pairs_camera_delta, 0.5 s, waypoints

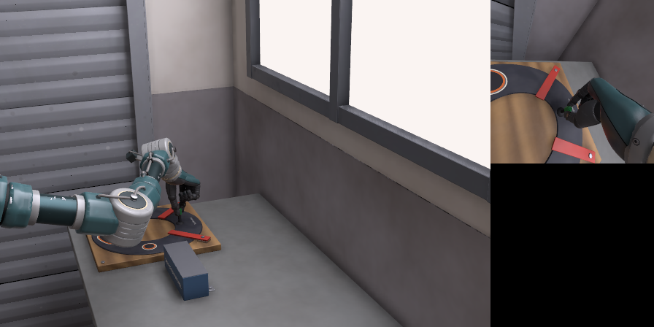R -180 126 1838, 2 94 33, 48 -30 83, 1, tips 16 34 125, 17 56 126, 7 44 72, -10 41 65, -21 39 58. Base. Camera 783, -2 -94 -33

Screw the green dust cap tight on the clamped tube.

position x=+0 y=+0 z=+0 grip=+7 thumb thumb_x=-4 thumb_y=-4 thumb_z=+0 index index_x=+3 index_y=+5 index_z=+0 middle middle_x=+0 middle_y=+0 middle_z=+0 ring ring_x=+0 ring_y=+0 ring_z=+0 little little_x=+0 little_y=+1 little_z=+0 | base forward=+0 left=+0 turn_left=+0.0
